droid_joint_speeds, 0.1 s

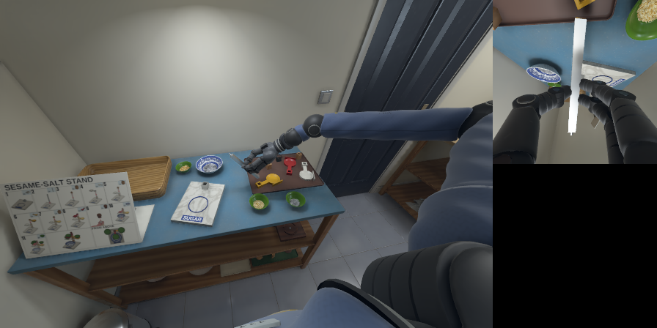R joints 104 74 -117 120 -29 12 -22, 714 -271 170, 34 68 -65, -92 38 -9, 10, tips 0 -16 175, 15 16 177, -15 16 177. Torso joints 728. Base. Head -22 40. Camera 134 -40 704, 71 -28 -64, -37 -93 0

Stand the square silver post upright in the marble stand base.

[-0.26, -0.26, -0.22, 0.01, 1.26, -0.14, 0.16, 1.00, 0.000, 0.000, 0.000, 0.000, 0.000, 0.000, 0.000, 0.000, 0.000, -0.024, 0.000, 0.000, 0.00, 0.00, 0.00]
